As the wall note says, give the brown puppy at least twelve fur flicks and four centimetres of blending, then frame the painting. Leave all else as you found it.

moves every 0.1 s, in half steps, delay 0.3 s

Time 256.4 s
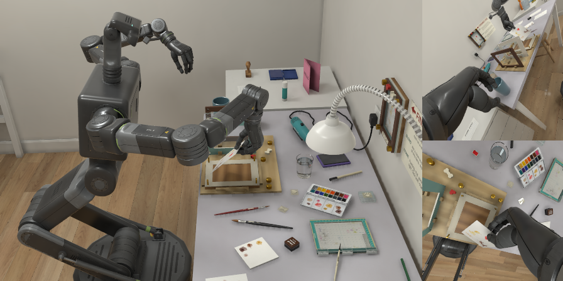C532 R511739621433572519569569480000t514539624i523553625m506551625r490541561l478540555e474693557 L457725762521596480430529565022t515472624i524435625m506435625r490459566l479461560e358701775

Re495486505 Le497480505
Re493478506 Le495472505
Re492480508 Le496470507
Re492478508 Le496470507
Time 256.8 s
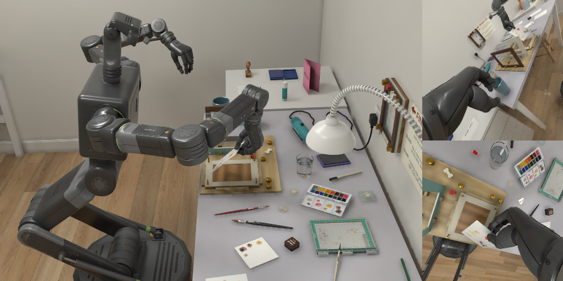C532 R511740621433572519569569480000t514539624i523553625m506551625r490541561l478540555e474693557 L457726762521596480430529565022t515472624i524435625m506435625r490459566l479461560e358700776

R500498500e492478508 Le495472505
R500500498e495482505 L500498498e497476505
R500498498e497488503 L500496498e499484502
Re498492500 Le499492502
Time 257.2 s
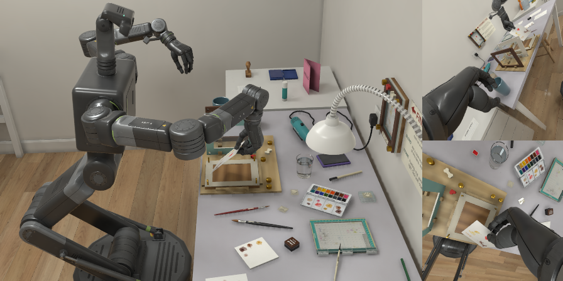C532 R511739621433572519569569480000t514539624i523553625m506551625r490541561l478540555e472688558 L457725762521596480430530565022t515472624i524435625m506435625r490459566l479461560e357694777

hold
hold
L500498498
R500498498
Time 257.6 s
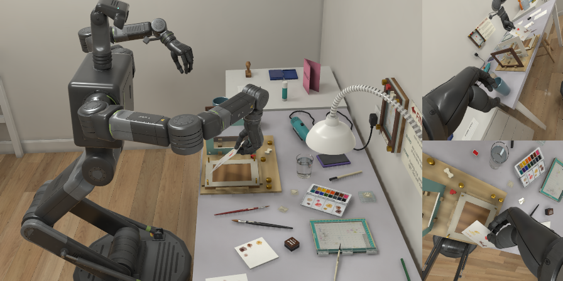C532 R510739622433572519569569480000t514539624i523553625m506551625r490541561l478540555e471686559 L457725762521596480430529565022t515472624i524435625m506435625r490459566l479461560e356690778

hold
R505510513503488503500
R510524533504472509500
R511534547506462515500
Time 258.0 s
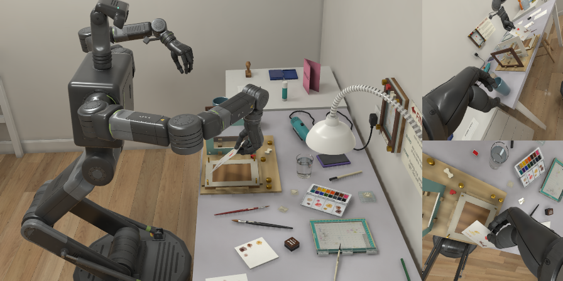C532 R510739622433572519569569480000t514539624i523553625m506551625r490541561l478540555e471686559 L457725762521596480430529565022t515472624i524435625m506435625r490459566l479461560e356690778

R511534549506462515500
R509530541505468511500
R507520529504476507500
R504512516503486505500
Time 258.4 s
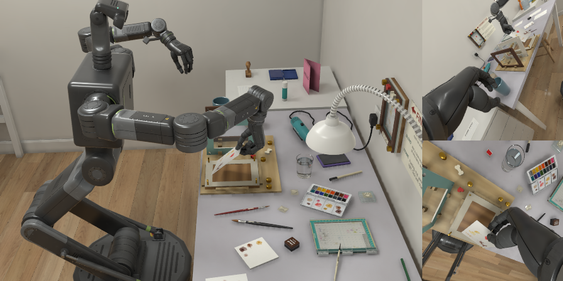C532 R512743627427567509567574493000t514539624i523553625m506551625r490541561l478540555e475689568 L457725762521596480430529565022t515472624i524435625m506435625r490459566l479461560e356690777

hold
hold
hold
hold
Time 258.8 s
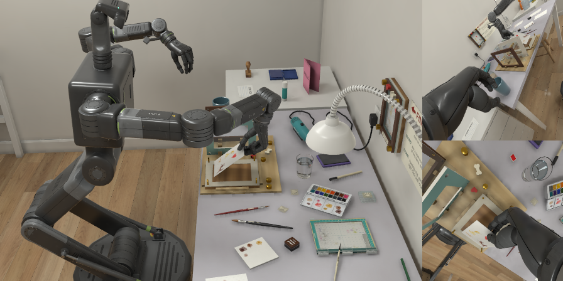C532 R513748633422562497562578507000t514539624i523553625m506551625r490541561l478540555e478693579 L457725762521596480430529565022t515472624i524435625m506435625r490459566l479461560e356690777

hold
hold
R501496498
hold
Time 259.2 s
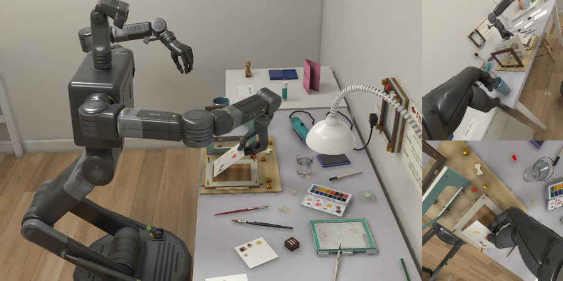C532 R513748633421562497562579507000t514539624i523553625m506551625r490541561l478540555e478693579 L457725762521596480430529565022t515472624i524435625m506435625r490459566l479461560e356690777

hold
hold
hold
hold
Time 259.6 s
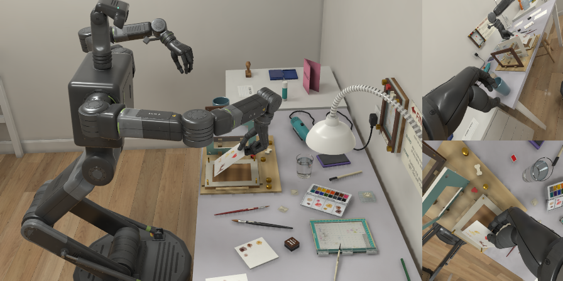C532 R514748633422562498562578507000t514539624i523553625m506551625r490541561l478540555e478693580 L457725762521596480430529565022t515472624i524435625m506435625r490459566l479461560e356690777

hold
R496516501504500499500
R495532503506500499500
R495532503
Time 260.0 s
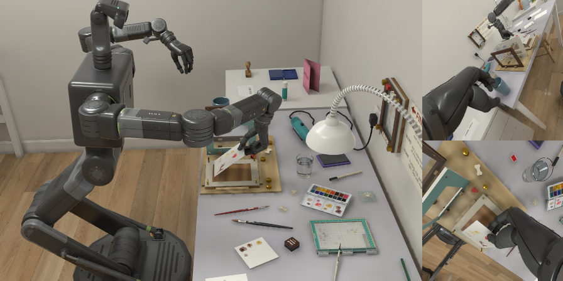C532 R514748633421562498562578507000t514539624i523553625m506551625r490541561l478540555e478693580 L457725762521596480430529565022t515472624i524435625m506435625r490459566l479461560e356690777

R498522500502500500500
R504522499501500498500
R510528498501500496500
R514532497501500494500
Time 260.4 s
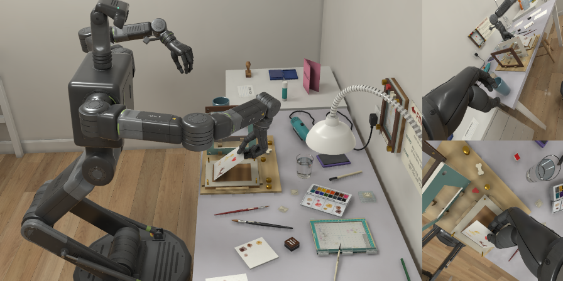C532 R513752634422562499562578509000t514539624i523553625m506551625r490541561l478540555e478696579 L457725762521596480430529565022t515472624i524435625m506435625r490459566l479461560e356690777

R512536497501500494500e501510506
R512538499500500492500
R510536500500500492500
R508532498501500494500
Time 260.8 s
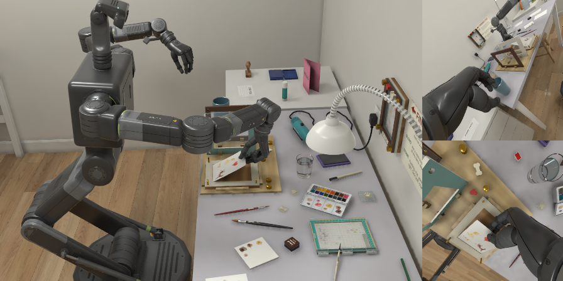C532 R515759634423564499564576509000t514539624i523553625m506551625r490541561l478540555e478699579 L457725762521596480430529565022t515472624i524435625m506435625r490459566l479461560e356690777

R503524497498502492500t501503500i500499500
R493508497494508481500t500501500m500499500
R485494497490514465500t500499500i500501500m500501500
R481492496494512454500
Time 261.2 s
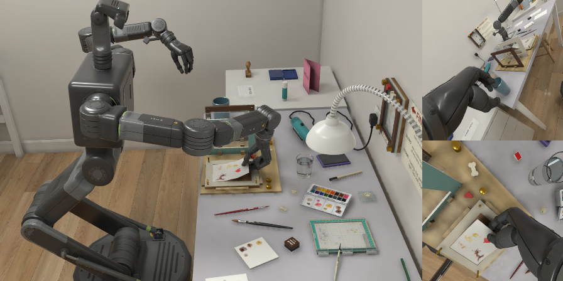C532 R517766634426568499567573509000t514539624i523553625m506551625r490541561l478540555e478702580 L457725762521596480430529565022t515472624i524435625m506435625r490459566l479461560e356691777

R481500498498508447500t500501500i500499500m500499500e485472442
R483504498498504439500t500500499i500500499m500499500
R484504500499502434500t500498499i500502499m500501499
R486504501502500446500t500492500i500508500m500511499r500500501l500500501
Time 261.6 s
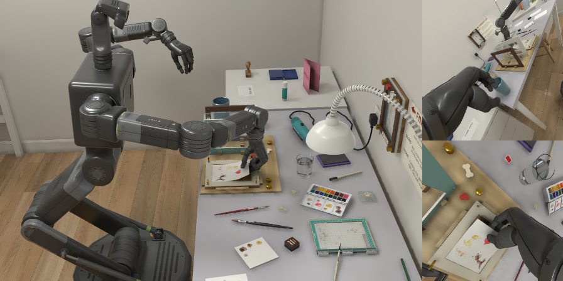C532 R516768634439579500579561501000t514538624i523554625m506553626r490541561l478540555e476699572 L457725762521596480430529565022t515472624i524435625m506435625r490459566l479461560e356691777

R490502500501500461500t500495500i500504500m500508498r500500502l500500502
R496502499500500471500t501491500i500508500m500509500l501499503
R502502500499500480500t501493500i500506500m500503500r500500502
R504502499501500487500t501490500i499509500m500505501r500500502l501499502
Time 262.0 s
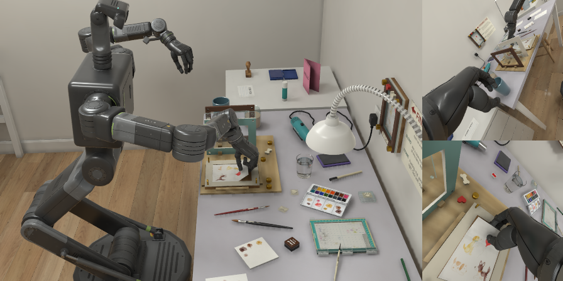C532 R514769634479598500598521498003t514537624i524556625m506554626r490541561l478540555e472696562 L457725762521596480430530565022t515472624i524435625m506435625r490459566l479461560e356691777

R504500499500500492500t501492500i499507500m500504500r500500502
R505500497501500494500t501491500i500505500m500505500l500500501
R506500499501500494500t500492500m500505500
R506500499t500494500i501500500r500500501
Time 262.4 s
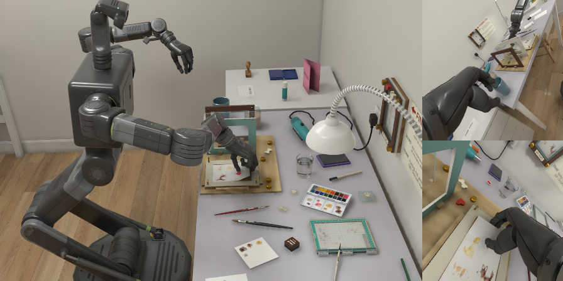C532 R515770634498600500600502498025t515526624i523567625m506564625r490541564l479539558e472698561 L457725762521596480430529565022t515472624i524435625m506435625r490459566l479461560e356691777

R504500499499500496500t500500501
R503492497t500505500m500499499
R503480497t500508500m500498499r500500498l500500498e502482500
R503456497r500500497l501500497e501468496
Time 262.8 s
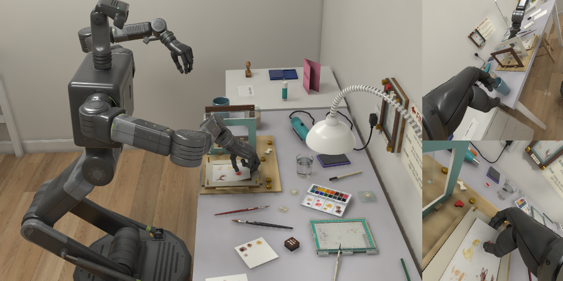C532 R516770634502600500600498498040t515516624i524572625m506571625r490541566l479539559e471698561 L457725762521596480430529565022t515472624i524435625m506435625r490459566l479461560e356691777

R500440500t499500500m500501500r500500501l500500501e499464494
R498438499t500502500i500498500m500500501r500500501l500500501e496466493
R498446499t500500501i500499500m500502501r500500502l500500502e497470495
R500470498e499482496
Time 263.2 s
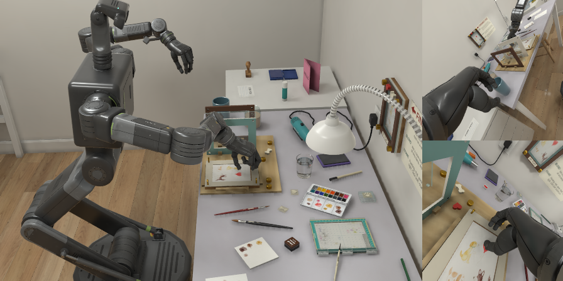C532 R517766634504600499600496498033t515522624i524572625m506569624r490541564l478539558e472695560 L457725762521596480430529565022t515472624i524435625m506435625r490459566l479461560e356691777

Rt500499500i500501500
R500500498
hold
hold
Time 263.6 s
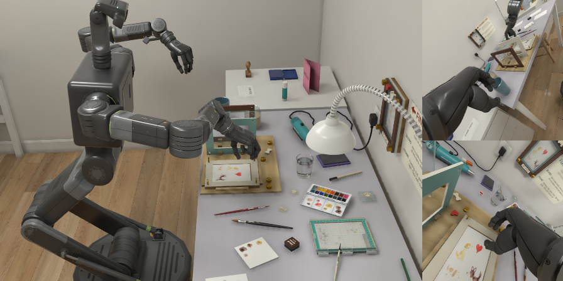C532 R516755634504600499600496498033t515523625i524571625m506571625r490540566l478539560e471689559 L457725762522596480430530565022t515472624i524435625m506435625r490459566l479461560e356690778

hold
hold
hold
hold
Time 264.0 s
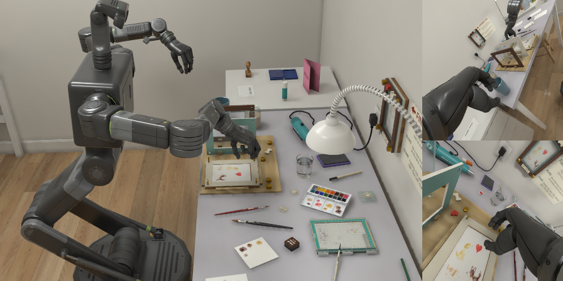C532 R516755634504600499600496498034t515522624i524571625m506571625r490540566l478539560e471689559 L457725762521596480430529565022t515472624i524435625m506435625r490459566l479461560e356690778

R489462515500462502500t500503500i500498500m500497500
R476426530501422504500t500505500i500496500m500495500
R472408537500406502500t500505500i500496500m500495500e476442467
R471414544500404502500t500504500i500496500m500495500e481444480
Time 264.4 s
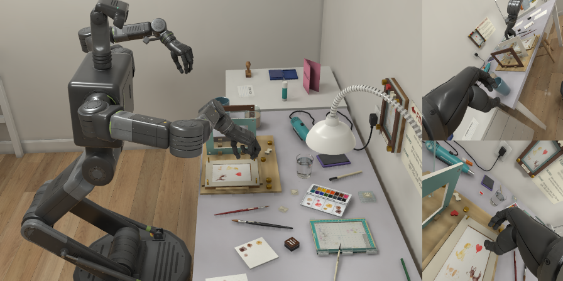C532 R516755634504600499600496498034t515522624i524571625m506571625r490540566l478539560e471689559 L457725762521596480430529565022t515472624i524435625m506435625r490459566l479461560e356690777

R472426556500404502500t500504500i500496500m500496500
R472436566502406501500t500504500i500496500
R470458583502406501500t500503499i500499500m500498499l501500499
R473470595506408499500t499500500i500499500m500499500l501500500
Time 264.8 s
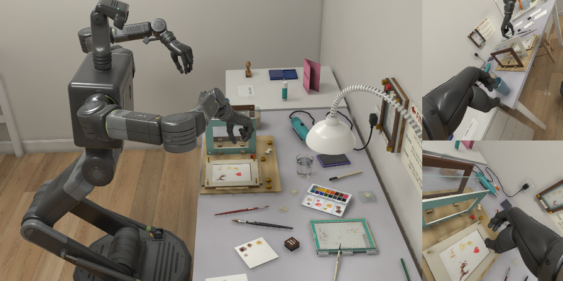C532 R511740642501600500583499555024t515527624i524567625m506566625r490540566l478539560e467679553 L457725762521596480430529565022t515472624i524435625m506435625r490459566l479461560e356691777

R477484585506422499500t500501500m500498500
R481490568504438499500t500503500i499498500m500498500r500500498l500500498
R488494538504464499500t500501500i500499500m500501500r500499500l499500500
Rt500499500m500501500r500500501l500500501
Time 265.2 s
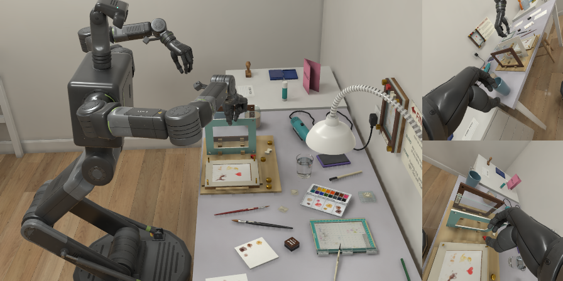C532 R505730659500600502531498595017t515531624i524564625m506563625r490540566l479539559e471680562 L457725762522596480430529565022t515472624i524435625m506435625r490459566l479461560e356690778

Rr500500501
R499498496500500500500
R500500498
hold
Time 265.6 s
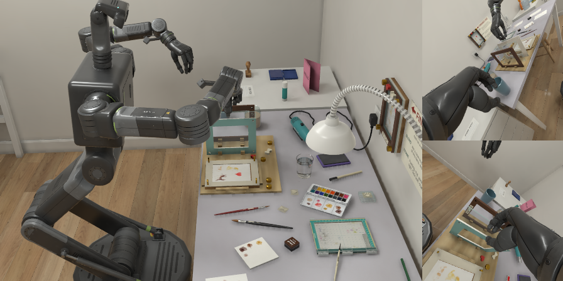C532 R502729669500600504502496600015t515532624i524563625m506562625r490540565l478539559e476685570 L457725762521596480430529565022t515472624i524435625m506435625r490459566l479461560e356690778

hold
hold
hold
hold
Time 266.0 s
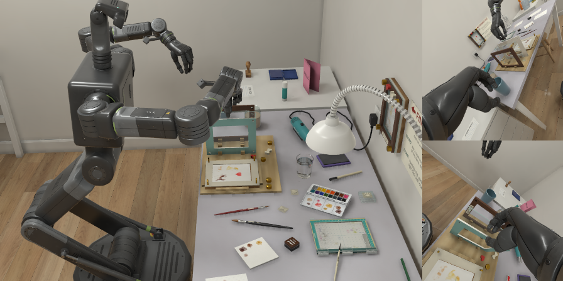C532 R502729669500600504502496600017t515531624i524563625m506562625r490540566l479539560e476685570 L457725762521596480430529565022t515472624i524435625m506435625r490459566l479461560e356690778

R500524498t500501500
R500548500t500504499i499498499m500498499l500500499e503516503
R500554500498500500500t500501500i500499500m500499500e503518503
R500538498t500504499i500498500m500498499r500500499
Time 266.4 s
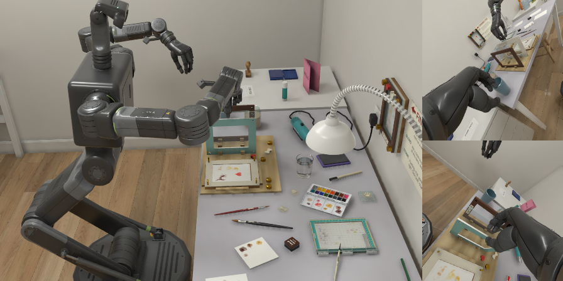C532 R502729669500600504502496600017t515531624i524563625m506562625r490540566l479539560e476685570 L457725762521596480430529565022t515472624i524435625m506435625r490459566l479461560e356690778

R500520498t501510497i499496499m500495498r500500497l501500498
Rt500498501i500501501m500501501r500500501l500500501
Ri500502501r500500501l500500501
Rt499496502i501500501m500500501
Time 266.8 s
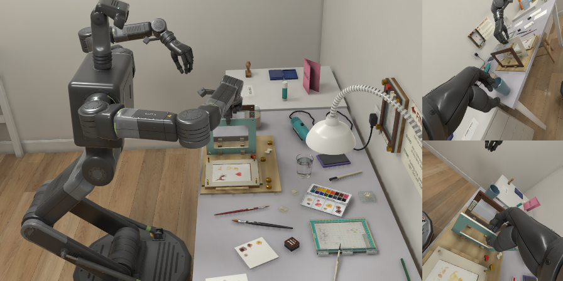C532 R502738669500600503502497600013t515533624i524561625m506561625r490540566l478539559e476688571 L457725762521596480430529565022t515472624i524435625m506435625r490459566l479461560e356691777

Rt500503501i500495500m500495500
Rt500505500i500494500
Rt500506500i500494500m500495500
Rt500506500i500494500m500495500
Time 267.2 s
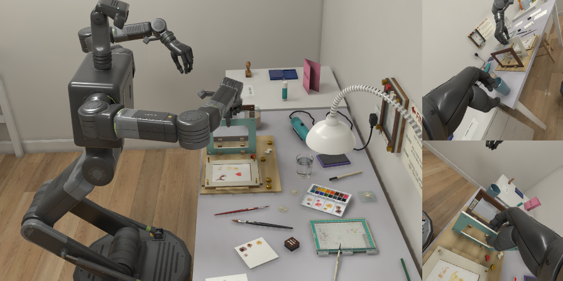C532 R502739669500600503502497600013t515533624i524561626m506561625r490540566l478539560e476689571 L457725762521596480430529565022t515472624i524435625m506435625r490459566l479461560e356691777

Rt500505500i500495500m500495500
Rt501508497i499496498m500497498
Rt502521491i497490495m499492495r500500497l501500498
Rt504533483i496485492m499487491
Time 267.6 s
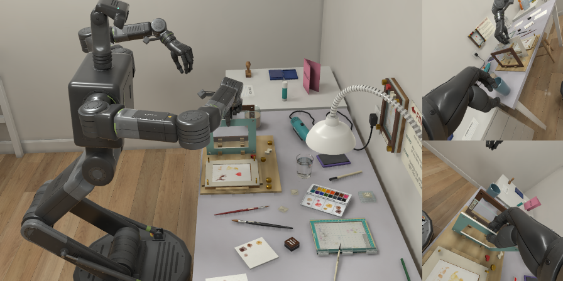C532 R502739669500600503502497600002t515538625i524555626m506555626r490540566l478539560e476689571 L457725762521596480430529565022t515472624i524435625m506435625r490459566l479461560e356691777

Rt505533482i496483492m499485491r500500497l501501497
Rt504533482i496482492m497484491r500500497
Rr500500497l501500498
Rr500500497l500500498
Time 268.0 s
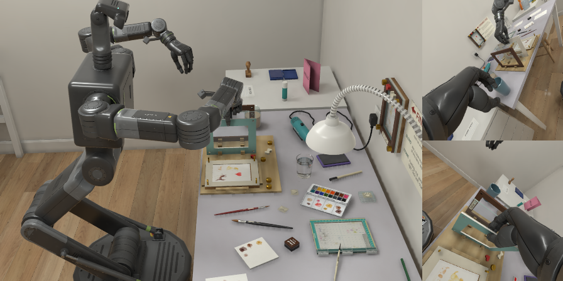C532 R502739669500600503502497600000t515540624i524553626m508554625r490540564l479539558e476689571 L457725762521596480430529565022t515472624i524435625m506435625r490459566l479461560e356691777

Rt506533483i500481491r500500497l500500498
hold
Rr500501497l500501498
R500488498t503533482i496483492l500501498
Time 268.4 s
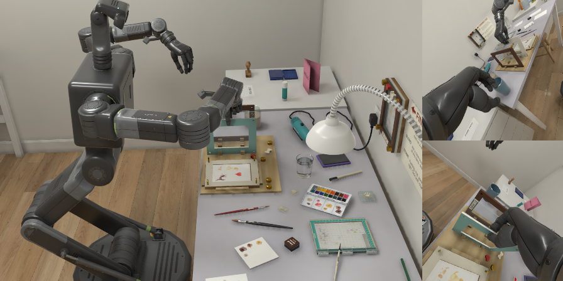C532 R502739669500600503502497600000t514541624i518553625m506553625r490540561l479540555e476689571 L457725762521596480430529565022t515472624i524435625m506435625r490459566l479461560e356691777

R500472498500502500500
R503436493501506504500
R505408485501514512500r499501499l500501499
R512400464501534531500e490452484
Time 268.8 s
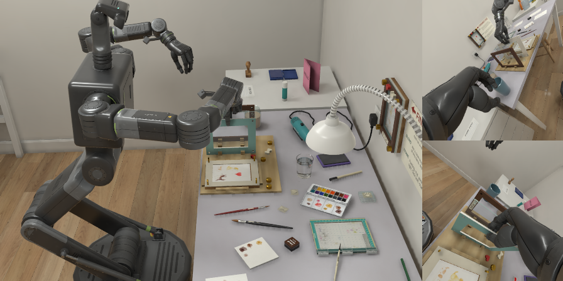C532 R502739669500600503502497600000t516540624i525553626m507553625r490541557l478541552e476689571 L457725762521596480430529565022t515472624i524435625m506435625r490459566l479461560e356691777

R516418445499552549500e483456469
R517442430499562560500r500502499
R512466427500564562500
R510488426500564562500
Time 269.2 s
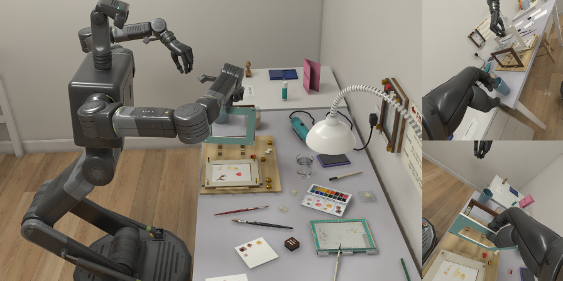C532 R503723666490599505515497599000t516540624i525552625m507554625r490542556l478542551e475681568 L457725762521596480430530565022t515472624i524435625m506435625r490459566l479461560e356691777

R506500427500564562500e468500442
R504514427500566562500
R504522427499566560500
R502534430499564560500
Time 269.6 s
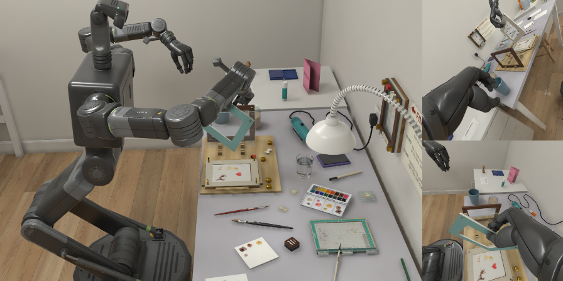C532 R504714653458589516551509585000t516540624i525552625m507554625r490543555l478542551e470679558 L457725762521596480430529565022t515472624i524435625m506435625r490459566l479461560e356690777

R501540432500566562500
R500550436500564562500e457516448
R498554439499564560500e459514454
R497558441499564560500e457516457
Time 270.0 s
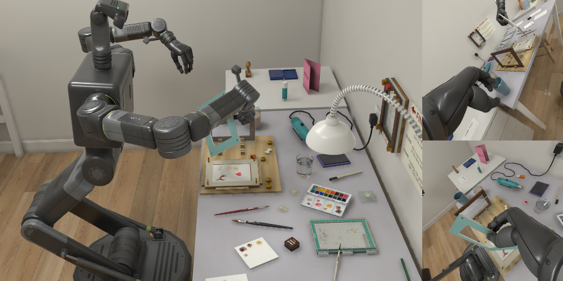C532 R504717638436562546576541550000t516540624i525552625m507554625r490543555l478542551e462681546 L457725762521596480430529565022t515472624i524435625m506435625r490459566l479461560e356690777

R496562446499566560500e458516460
R495570452499566560500e461516466
R494574458497566558500e469514474
R496582466495566559500e480510484
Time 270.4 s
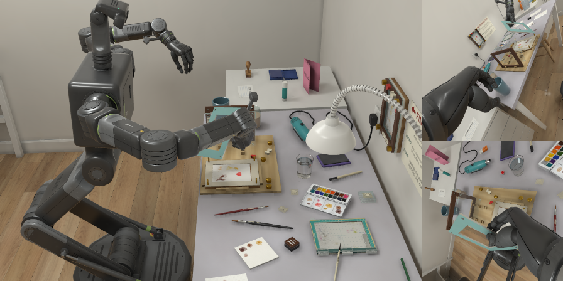C532 R503727626444534576566573516000t516540624i525552625m507554625r490543555l478542551e453685536 L457725762522596480430530565022t515472624i524435625m506435625r490459566l479461560e356690778

R499584476492564555500
R500574484492554547500
R500556490494542536500
R501530494497524521500
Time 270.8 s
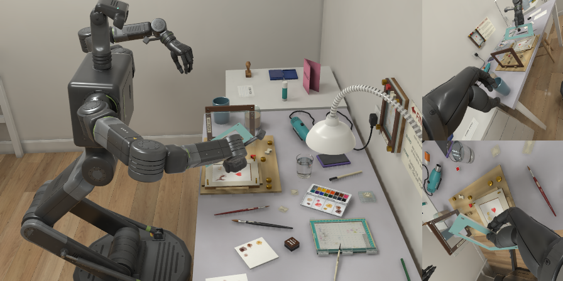C532 R503743619476517595531595491000t516540624i525552625m507554625r490543555l478542551e446688530 L457725762522596480430529565022t515472624i524435625m506435625r490459566l479461560e356691778

hold
hold
hold
hold
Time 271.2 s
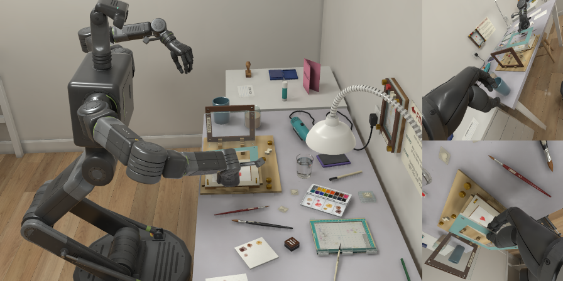C532 R504755616502518598500598482000t516540624i525552625m507554625r490543555l478542551e446689530 L457725762521596480430529565022t515472624i524435625m506435625r490459566l479461560e356690778

hold
hold
R500510502501498504500
R501522504500498508500
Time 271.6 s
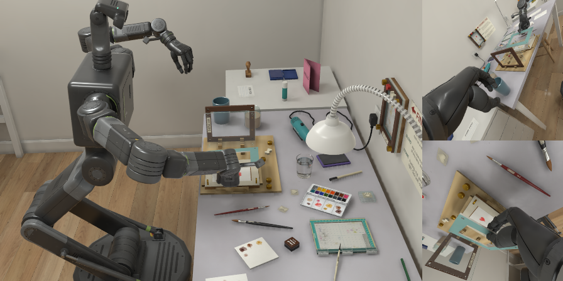C532 R504755616502518598500598482000t516540624i525552625m507554625r490543555l478542551e446688530 L457725762521596480430529565022t515472624i524435625m506435625r490459566l479461560e356690778

R501526504500498510500
R502518501500498508500
hold
hold
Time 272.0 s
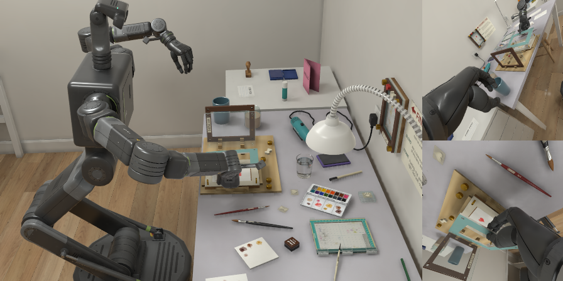C532 R504757617500518598497598482000t516540624i525552625m507554625r490543555l478542551e447690531 L457725762522596480430529565022t515472624i524435625m506435625r490459566l479461560e356690778

R500500498
hold
hold
hold
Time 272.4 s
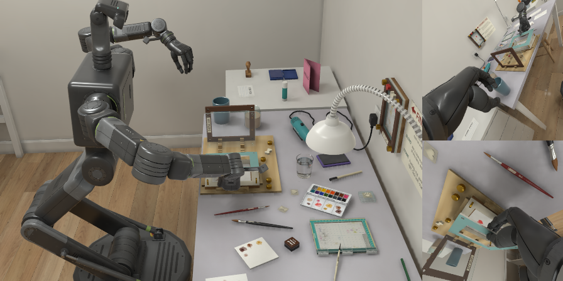C532 R504760617499518598494598482000t516540624i525552625m507554625r490543555l478542551e449691533 L457725762521596480430529565022t515472624i524435625m506435625r490459566l479461560e356690778

hold
hold
hold
R501504498
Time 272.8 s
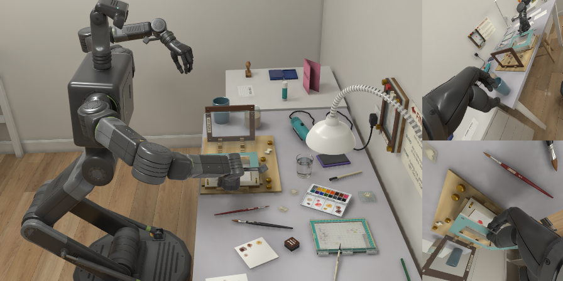C532 R504760617499518598494598482000t516540624i525552625m507554625r490543555l478542551e449691533 L457725762521596480430529565022t515472624i524435625m506435625r490459566l479461560e356690778

R501510498
R502510500
R502506500
R502502500498500500500
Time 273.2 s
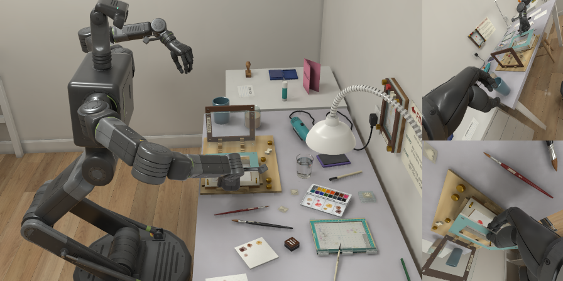C532 R504760617499518598494598482000t516540624i525552625m507554625r490543555l478542551e449691533 L457725762522596480430529565022t515472624i524435625m506435625r490459566l479461560e356690778

R498502500
Rt504533482i494483491
R499502496
hold
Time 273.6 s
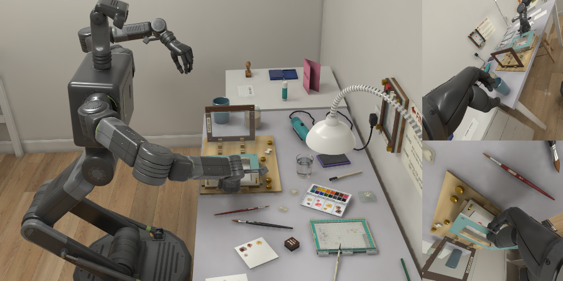C532 R505762617499519598494598481000t516540624i525552625m507554625r490543555l478542551e450692533 L457725762521596480430529565022t515472624i524435625m506435625r490459566l479461560e356690778

R503502497
R502502500
hold
R500504500
